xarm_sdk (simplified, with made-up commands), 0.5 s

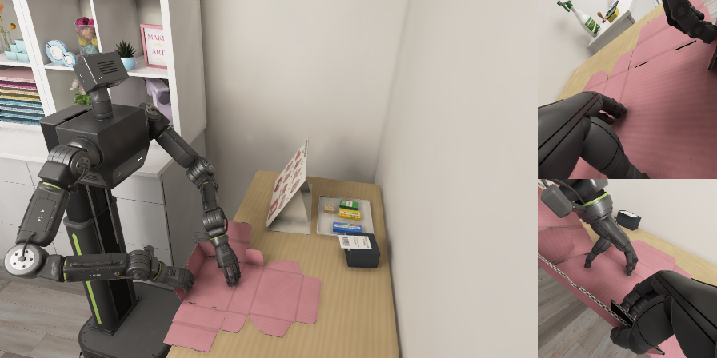R 434 -219 44, -2 38 -92, 95 29 10, 17, tips 13 21 103, 18 53 104, 4 48 105, -10 47 102, -23 48 92. L 536 -113 12, 6 3 -100, -71 70 -2, 81, tips 13 11 102, 18 -89 104, 4 -93 104, -10 -90 102, -23 -87 86. Base. Camera 945 -1017 979, -24 83 -50, 96 29 3
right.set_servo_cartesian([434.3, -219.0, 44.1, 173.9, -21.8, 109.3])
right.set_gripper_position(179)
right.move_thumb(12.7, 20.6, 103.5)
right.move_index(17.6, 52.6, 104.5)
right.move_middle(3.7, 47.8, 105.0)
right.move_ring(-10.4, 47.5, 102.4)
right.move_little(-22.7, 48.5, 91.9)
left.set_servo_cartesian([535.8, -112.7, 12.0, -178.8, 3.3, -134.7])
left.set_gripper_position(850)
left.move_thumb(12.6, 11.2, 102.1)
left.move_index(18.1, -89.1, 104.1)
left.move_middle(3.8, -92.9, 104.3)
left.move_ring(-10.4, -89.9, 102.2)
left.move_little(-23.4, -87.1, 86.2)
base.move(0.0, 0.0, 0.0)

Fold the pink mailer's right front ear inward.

right.set_servo_cartesian([435.1, -218.7, 43.3, 174.0, -21.8, 109.2])
right.set_gripper_position(0)
right.move_thumb(13.1, 29.1, 102.2)
right.move_index(17.6, 45.4, 102.8)
right.move_middle(3.5, 38.8, 102.6)
right.move_ring(-10.4, 41.5, 102.4)
right.move_little(-22.9, 42.7, 91.9)
left.set_servo_cartesian([536.0, -111.7, 2.4, -179.3, 3.2, -134.3])
left.set_gripper_position(786)
left.move_thumb(16.7, 6.3, 103.3)
left.move_index(18.1, -89.4, 104.7)
left.move_middle(3.8, -92.0, 105.4)
left.move_ring(-10.3, -89.9, 101.7)
left.move_little(-23.6, -88.2, 85.3)
base.move(-0.1, 0.0, 0.0)
